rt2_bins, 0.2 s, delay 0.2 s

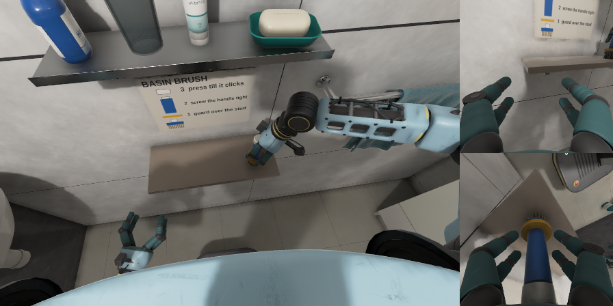R 431 -136 973, 17 28 -94, -82 58 3, 53, tips 18 -34 131, 19 35 131, -19 34 131, -19 -33 131. L 281 229 877, 97 -24 0, -24 -97 0, 76, tips 19 46 131, 19 -46 132, -19 -46 131, -19 46 131. Base. Camera 119 -8 1504, 51 -6 -86, -12 -99 0

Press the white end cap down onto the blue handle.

0 127 127 127 110 140 127 135 128 128 128 128 128 128 128 128 128 128 128 128 128 128 128 128 128 128 82 128 128 128 128 128 128 128 128 128 128 128 128 128 128 128
